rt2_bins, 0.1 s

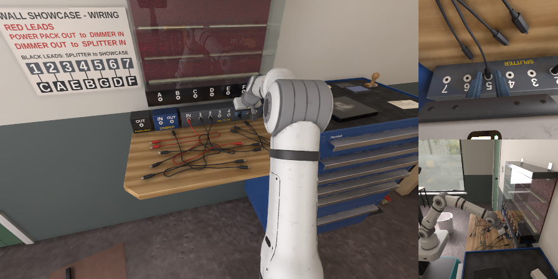R 777 -93 58, 60 7 -80, -12 99 0, 23. Base. Camera 11 140 480, 80 -9 -59, -11 -99 0

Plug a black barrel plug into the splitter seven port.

0 120 127 137 128 128 130 202 128 128 128
